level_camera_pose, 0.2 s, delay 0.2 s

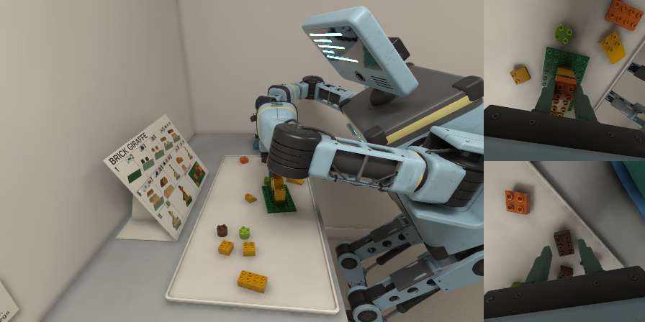R 89 469 1057, 0 100 1, 62 0 79, 44. L 102 438 790, 2 100 0, 100 -2 6, 30. Base. Camera 531, -2 44 90, 100 5 0
R522617514500600501562500579044 L526609447502600500600498506030 B500500500

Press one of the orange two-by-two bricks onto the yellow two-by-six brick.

L526613448502600500600498506020
